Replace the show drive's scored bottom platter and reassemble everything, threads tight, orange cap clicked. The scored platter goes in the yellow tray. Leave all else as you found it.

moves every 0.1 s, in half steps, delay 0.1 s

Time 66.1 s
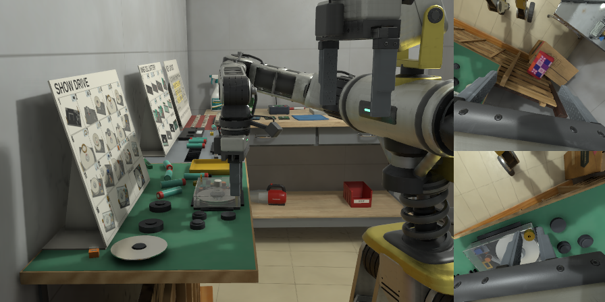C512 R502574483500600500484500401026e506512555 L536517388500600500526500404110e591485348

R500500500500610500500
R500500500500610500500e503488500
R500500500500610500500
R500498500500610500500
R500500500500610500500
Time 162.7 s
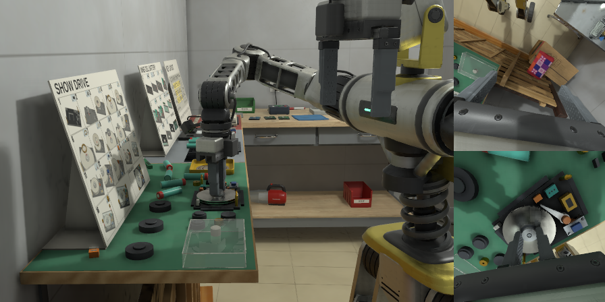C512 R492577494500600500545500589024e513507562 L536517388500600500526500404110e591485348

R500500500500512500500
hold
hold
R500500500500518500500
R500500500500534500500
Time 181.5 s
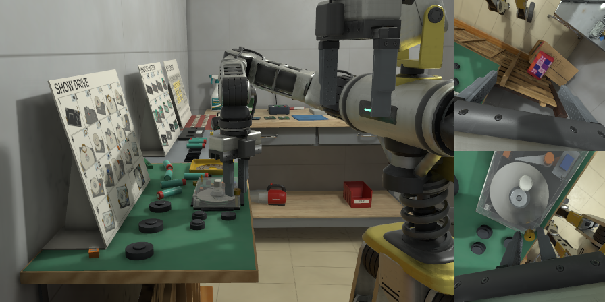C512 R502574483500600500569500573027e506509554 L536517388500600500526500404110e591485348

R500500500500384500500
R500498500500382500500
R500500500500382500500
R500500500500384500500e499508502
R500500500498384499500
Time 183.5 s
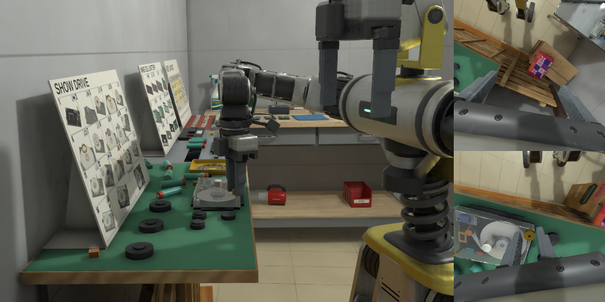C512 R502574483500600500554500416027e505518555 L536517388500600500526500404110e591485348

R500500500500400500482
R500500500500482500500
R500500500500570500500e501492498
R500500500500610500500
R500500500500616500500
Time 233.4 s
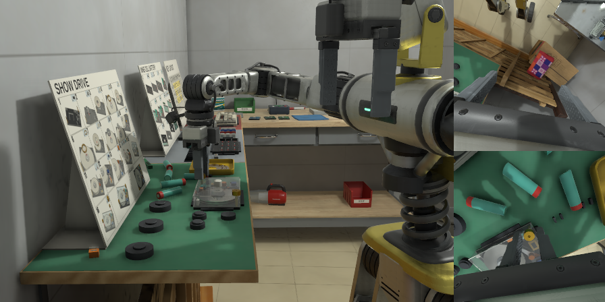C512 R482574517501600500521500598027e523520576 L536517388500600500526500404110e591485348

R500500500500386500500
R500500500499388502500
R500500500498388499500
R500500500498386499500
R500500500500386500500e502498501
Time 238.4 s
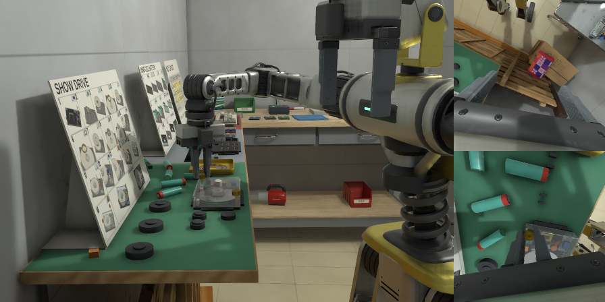C512 R482574517500600500593500537017e524521576 L536517388500600500526500403110e591485348

hold
R500500500500520500500
R500500500500536500500
R500500500500524500500
R500500500501508498500
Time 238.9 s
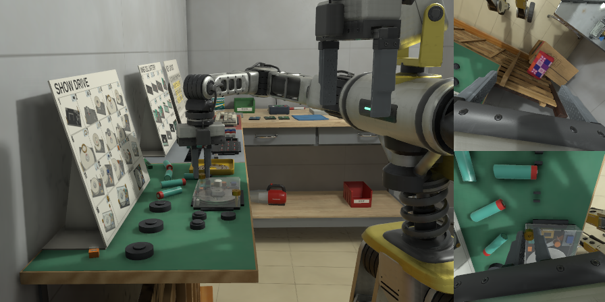C512 R482574517500600500598500520016e524520576 L536517388500600500526500404110e591485348

hold
hold
R500500500500498500516
hold
hold
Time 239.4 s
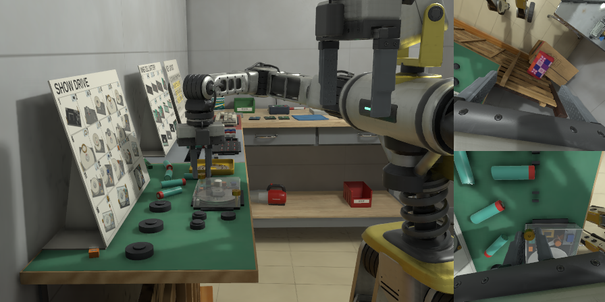C512 R482574517500600500598500519032e523520576 L536517388500600500526500404110e591485348

hold
R500496500
R502474501
R501450506500500500528
R507434528
R513432552
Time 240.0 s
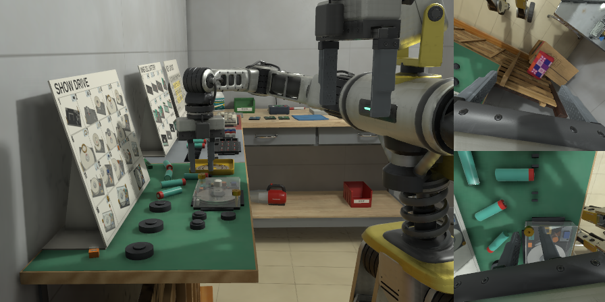C512 R482568517500600500598500519046e524519576 L536517388500600500526500404110e591485348

R520446574
R522462584
R520476570
R513484550
R505492526
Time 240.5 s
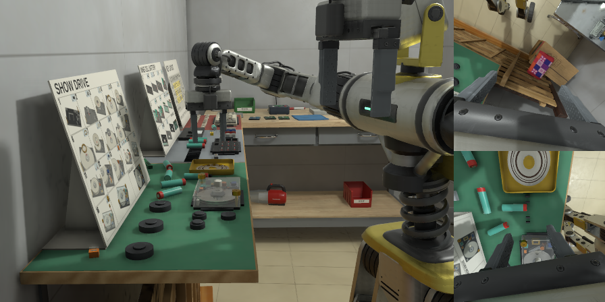C512 R487555536500600500598500519060e537521584 L536517388500600500526500404110e591485348

R501498508
hold
hold
hold
hold
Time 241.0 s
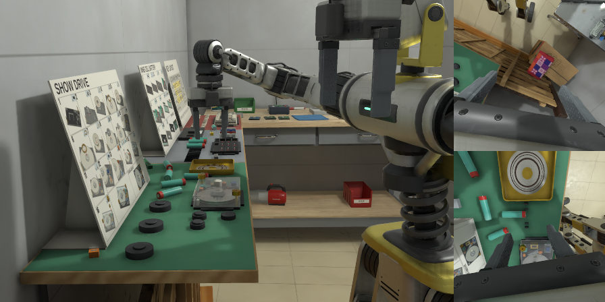C512 R488554539500600500598500519060e539522585 L536517388500600500526500404110e591485348

hold
hold
hold
hold
hold
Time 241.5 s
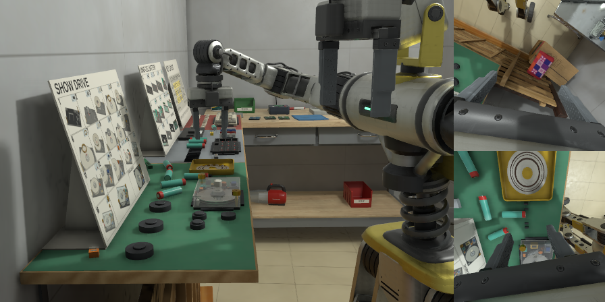C512 R488554539500600500598500519060e538522585 L536517388500600500526500404110e591485348

done
